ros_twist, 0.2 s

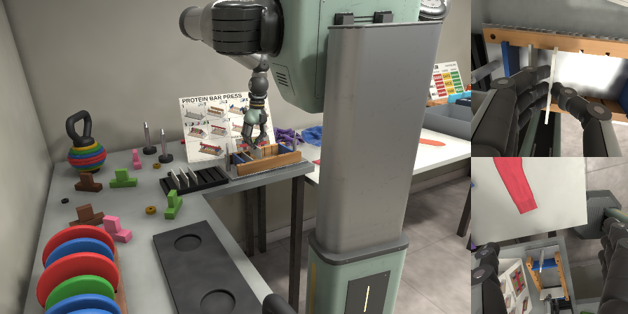R 453 -306 261, 1 0 -100, -100 -2 -1, 126, tips 0 -75 145, 23 74 147, 0 74 147, -23 74 147. L 473 74 103, -1 11 -99, 18 -98 -11, 0, tips 0 9 144, 23 -6 146, 0 -6 146, -23 -7 146. Base. Camera -644 432 548, 89 -22 -39, -26 -96 -4

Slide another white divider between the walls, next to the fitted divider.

right_twist: {linear: {x: 0.000, y: 0.000, z: 0.000}, angular: {x: 0.00, y: 0.00, z: 0.00}}
right_gripper: {position: 0.126}
right_thumb: {thumb_x: 0.000, thumb_y: 0.000, thumb_z: 0.000}
right_index: {index_x: 0.000, index_y: 0.000, index_z: 0.000}
right_middle: {middle_x: 0.000, middle_y: 0.000, middle_z: 0.000}
right_ring: {ring_x: 0.000, ring_y: 0.000, ring_z: 0.000}
left_twist: {linear: {x: -0.001, y: 0.002, z: -0.060}, angular: {x: 0.05, y: 0.00, z: 0.00}}
left_gripper: {position: 0.000}
left_thumb: {thumb_x: 0.000, thumb_y: 0.000, thumb_z: 0.000}
left_index: {index_x: 0.000, index_y: 0.000, index_z: 0.000}
left_middle: {middle_x: 0.000, middle_y: 0.000, middle_z: 0.000}
left_ring: {ring_x: 0.000, ring_y: 0.000, ring_z: 0.000}
cmd_vel: {linear: {x: 0.000, y: 0.000}, angular: {z: 0.00}}
